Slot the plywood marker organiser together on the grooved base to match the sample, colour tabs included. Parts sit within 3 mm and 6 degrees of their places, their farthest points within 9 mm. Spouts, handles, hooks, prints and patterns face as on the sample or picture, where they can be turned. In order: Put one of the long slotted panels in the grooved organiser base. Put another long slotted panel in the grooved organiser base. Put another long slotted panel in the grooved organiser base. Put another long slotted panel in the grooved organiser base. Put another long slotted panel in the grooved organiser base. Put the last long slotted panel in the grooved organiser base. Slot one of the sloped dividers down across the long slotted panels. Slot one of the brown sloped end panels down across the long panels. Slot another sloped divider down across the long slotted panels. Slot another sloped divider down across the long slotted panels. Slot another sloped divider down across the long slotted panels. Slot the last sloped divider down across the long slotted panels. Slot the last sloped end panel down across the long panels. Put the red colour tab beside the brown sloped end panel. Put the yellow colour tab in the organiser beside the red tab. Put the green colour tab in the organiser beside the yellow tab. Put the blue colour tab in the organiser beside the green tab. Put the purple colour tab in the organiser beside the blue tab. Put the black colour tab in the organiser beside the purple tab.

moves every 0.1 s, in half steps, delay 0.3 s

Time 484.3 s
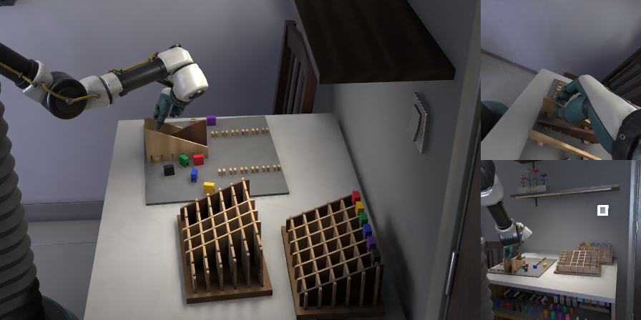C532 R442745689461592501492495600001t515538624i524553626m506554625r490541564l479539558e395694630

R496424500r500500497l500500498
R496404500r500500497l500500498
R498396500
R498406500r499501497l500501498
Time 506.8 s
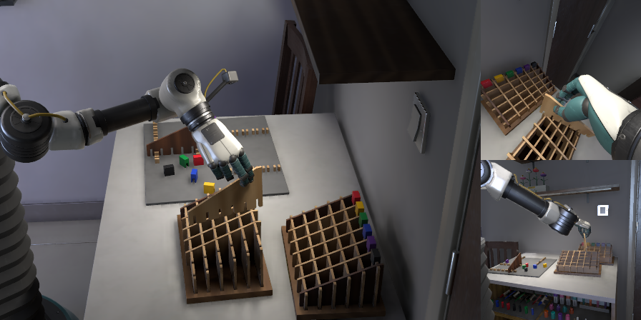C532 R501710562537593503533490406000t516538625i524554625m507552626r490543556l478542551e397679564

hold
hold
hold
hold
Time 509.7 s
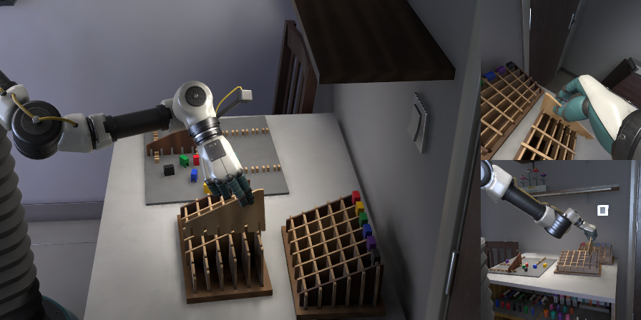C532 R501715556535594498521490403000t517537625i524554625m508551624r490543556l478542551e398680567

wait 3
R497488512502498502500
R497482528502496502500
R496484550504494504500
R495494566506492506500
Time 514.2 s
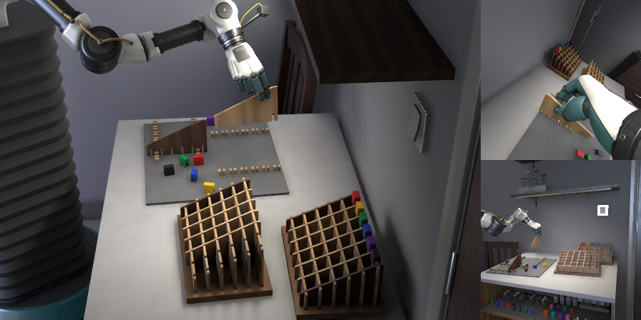C532 R512713670530595505528497404000t516537625i524554625m507551625r490543556l478542551e412683674

hold
hold
hold
hold
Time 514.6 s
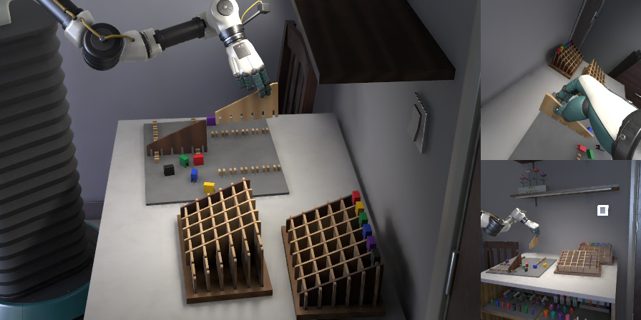C532 R512713671530595506528497404000t516537625i524554625m507551625r490543556l478542551e412683675

hold
hold
hold
hold
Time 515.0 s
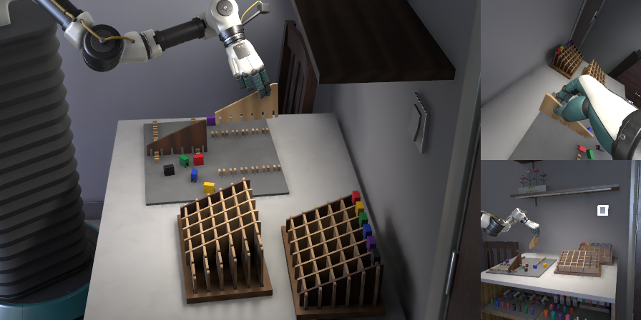C532 R512713672530595506528497404000t516537625i524554625m507551625r490543556l478542551e412684676

R498522500
R500552500
R500582500
R500592500
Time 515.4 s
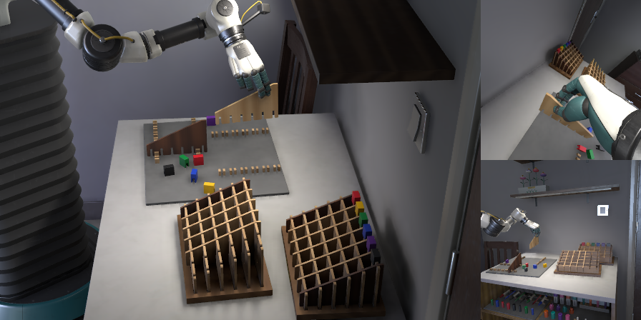C532 R512713671530595506528497404000t516537625i524554625m507551625r490543556l478542551e411684676

R496584500
R496562500
R496532500
hold
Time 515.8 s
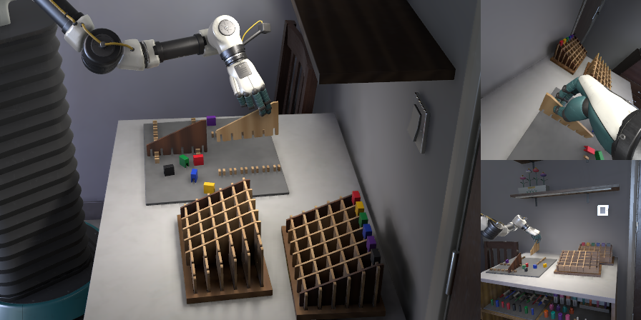C532 R512731671530595506528497404000t516537625i524554625m507551625r490543556l478542551e409690682

hold
hold
R498496500
hold
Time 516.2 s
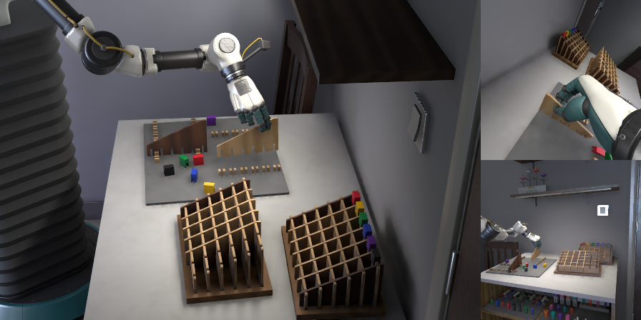C532 R512738671530595506528497404000t516537625i524554625m507551625r490543556l478542551e409691684

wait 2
R498502502494504502500
R498512502492508504500
R498522506494506504500
R498526504496504502500
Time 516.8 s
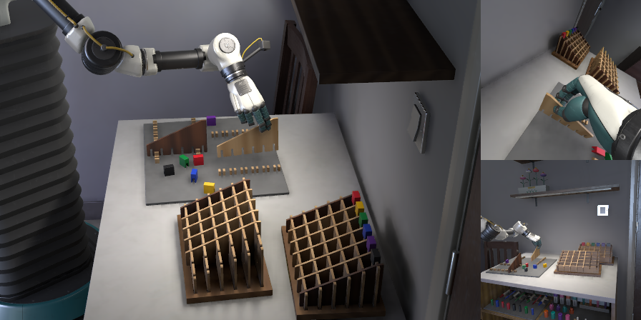C532 R512738671530595505528497404000t516537625i524554625m507551625r490543556l478542551e410691685

R496518502
hold
hold
hold
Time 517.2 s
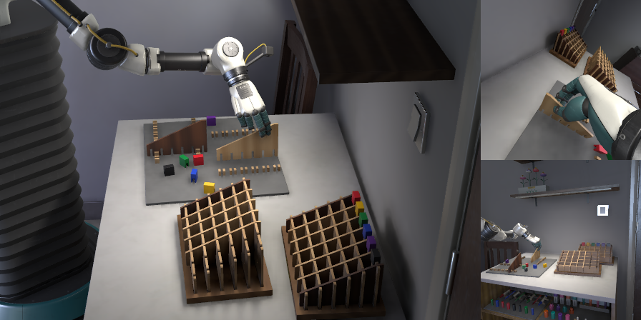C532 R513744672528596500524493403000t516538625i524554625m507551625r490543556l478542551e412691692

R496496500
hold
R496496498
hold
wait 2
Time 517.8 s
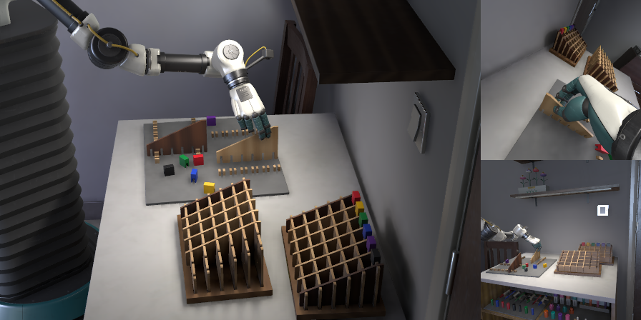C532 R512744671528596500524493403000t516538625i524554625m507551625r490543556l478542551e412691691

R496498500
R496502500
R496506502
R498504502
hold
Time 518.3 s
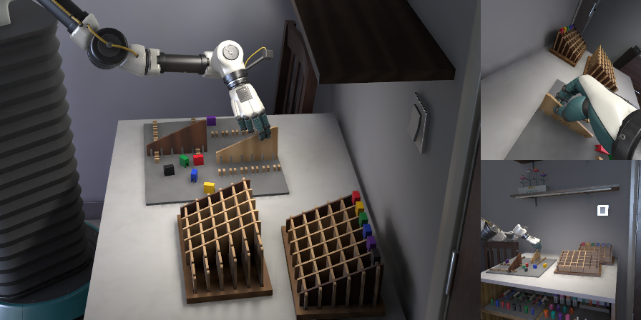C532 R512744671528596500524493403000t516538625i524554625m507551625r490543556l478542551e411691691

hold
Rt499514495i499496498m499494497
R498498502t500505499i500499500m500498499
Rt500499500i500501500m500501500
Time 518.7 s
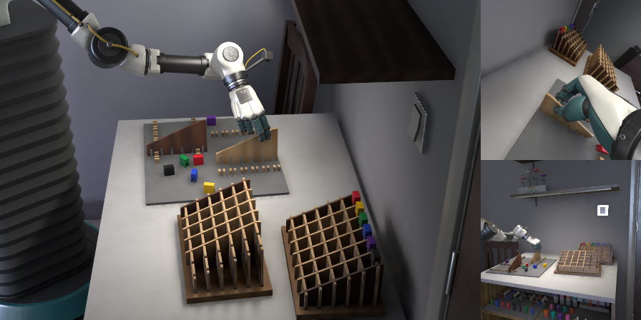C532 R512745671528596500524493403001t516537625i524554625m507552626r490543556l478542551e412691692

Rt500497500i500503500m500503500
R496496502500504498500t500495500i500505500m500505500
R496494502502508494500t499493499i500509500m500511499r500500503l501498502
R496494502504510490500t499496499i500506500m500509500r500499504l500499503
R494494502504512490500t499499499i499503500m500505500r500498507l500499504
R494494502504512490500r500499504l500499503
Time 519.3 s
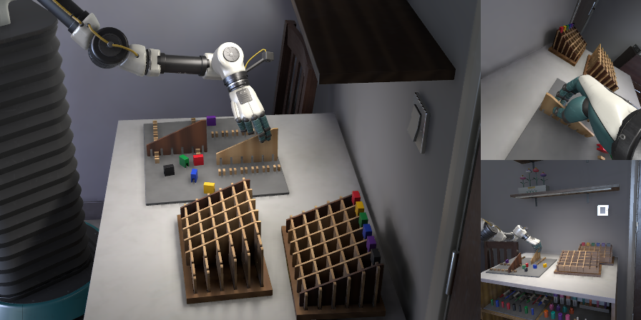C532 R512745671530596500521493402011t516532625i524559625m507557625r490543557l478542551e412691692

R496494502502510492500t500501500r500501504l501497504
R496494500502510492500r500500502l501498503
R496494502502510492500r500500502l501500504
R496494500502506494500l500500502
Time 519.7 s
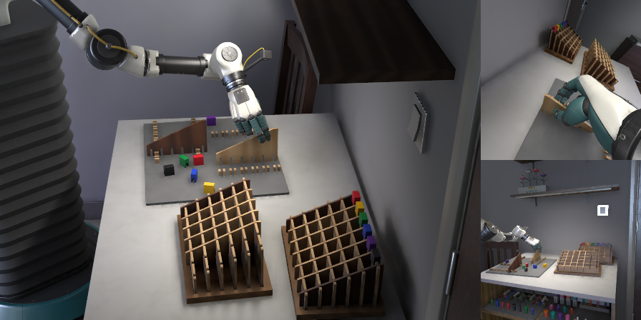C532 R512745671536593499513494401017t515531624i524562625m507562625r490541563l478540556e411692692

Rr500499501
Rr500499501l500500501
R498496502
Rr500500501
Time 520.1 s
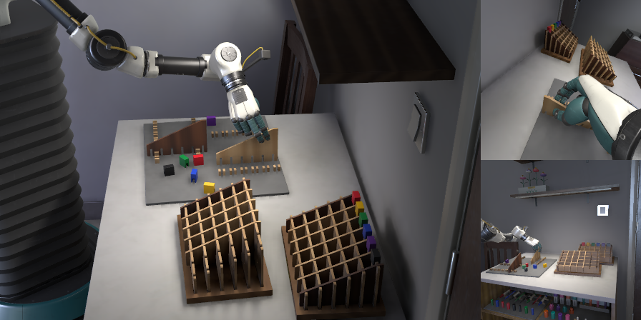C532 R512744671540592499508495400016t515531624i523562625m507562625r490541565l479539559e410693692

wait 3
Rt500504500i500495500m500495500
hold
Rt500504500i500495500m500495500
Rt500504500i500494500m500495500
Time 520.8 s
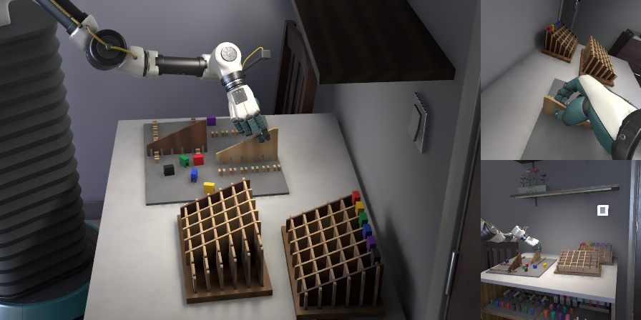C532 R512745672540592499508495400016t515531624i523562625m507562625r490540566l479539560e410692692

Rt500504500i500495500m500495500
Rt500504500i500494500m500495500
Rt500502499i500498499m499498499
Rt501509497i499496498m499496498r500500498l500500498
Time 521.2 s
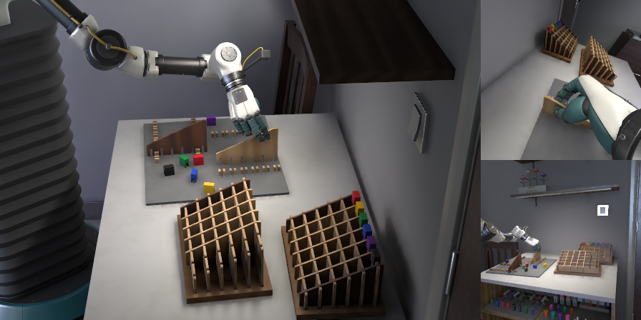C532 R512745672540592499508495400004t515536624i524555626m507556626r490540566l479539560e410692692

Rt502516494i498494497m499494496r500500497l501500497
Rt502517494i498493497m499493496
Rt502517494i498491497m499492496r500500497l501501497
Rr500500497
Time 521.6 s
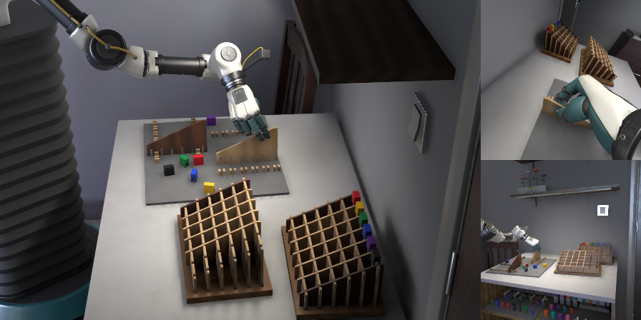C532 R512745672540592499508495400001t515537624i524553625m506554625r490540565l479539559e410692692

R496490500l500500498
R496482500r500500497l500500498
R498472500
R498464500r500500497l500501498
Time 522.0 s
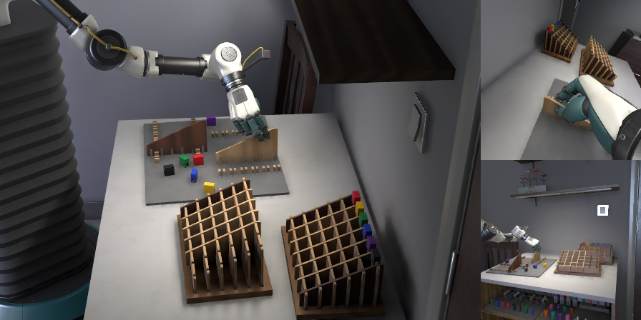C532 R512744672540592499508495400000t515538624i524553626m506554625r490540561l479540556e410693692

R496460500
R496460500r500501498l500501498
R498466500
hold
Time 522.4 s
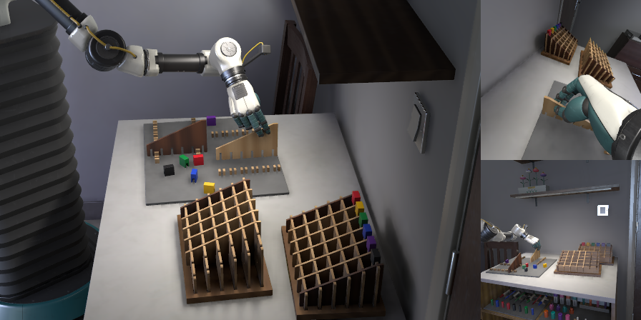C532 R513739672540592499508495400000t515538624i524553626m506554625r491540559l479540553e410692690

R496494502r499501499l500501499
hold
hold
Rt501516494i498491496r500502499
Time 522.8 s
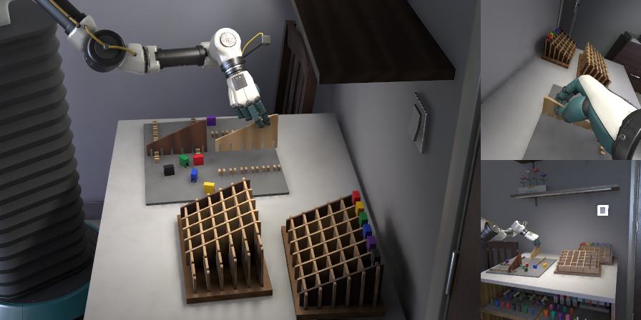C532 R512734672540592499508495400000t515538624i524553626m506554625r490542557l478541551e410691688

hold
R498482500500498500500
R498456498500492500500
R498428494498486498500
R498406492498480498500
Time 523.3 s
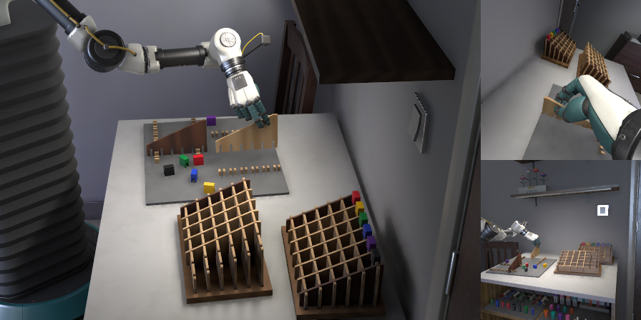C532 R512734672540592499508495400000t515538624i524552625m506554625r490543556l478542551e410691688

R498404494498478500500
R498416496500478500500
R496446498500486500500
R498472500
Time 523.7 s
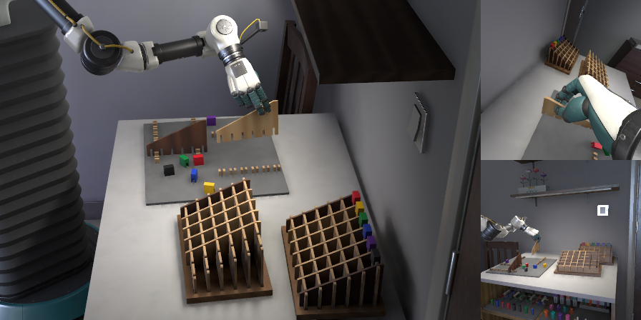C532 R513719671541591502519494402000t515538624i524552625m506554625r490543556l478542551e409686675

R498492502
hold
hold
hold
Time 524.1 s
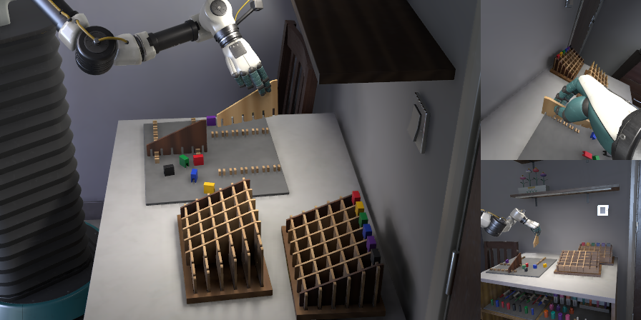C532 R512710670540591505527494404000t515538624i524552625m506554625r490543556l478542551e409683670

hold
B498497499
B494491497
B490484494
B486479492
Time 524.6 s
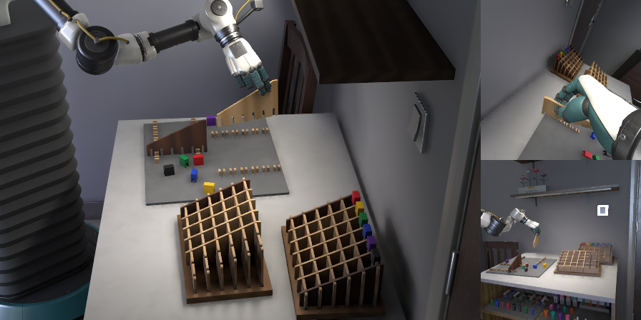C532 R512710670540591505527494404000t515538624i524552625m506554625r490543556l478542551e409683670

B483474490
B481471489
B480468488
B479467488
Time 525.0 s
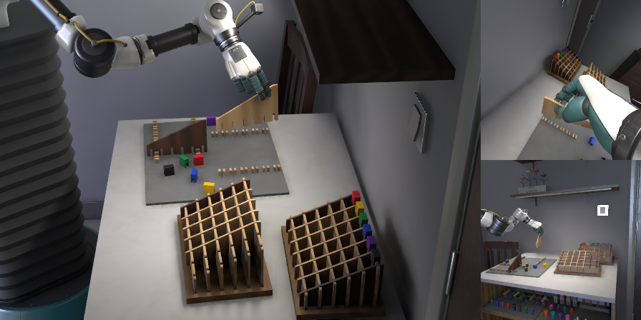C532 R512711658540591504525494403000t515538624i524552625m506554625r490543556l478542551e408683658

B479467488
B480469488
B482472489
B484476491
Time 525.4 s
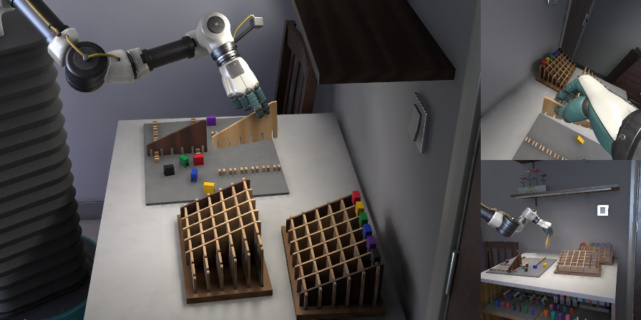C532 R510710636540591503522494403000t515538624i524552625m506554625r490543556l478542551e407683639

B488482493
B492488495
B496494498
B498496499
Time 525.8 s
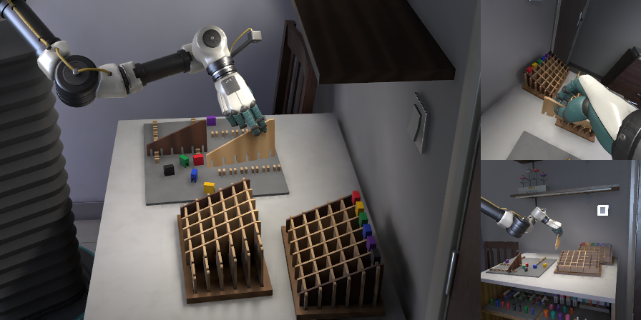C532 R508710616541591502519494402000t515538624i524552625m506554625r490543556l478542551e405683624

B497493498
B493487495
B489480493
B486474491
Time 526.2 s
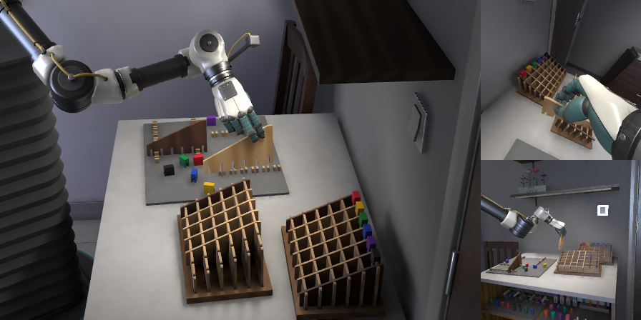C532 R507710612541591501518494402000t515538624i524552625m506554625r490543556l478542551e404683620

B484470490
B483468489
B482466489
B482466489
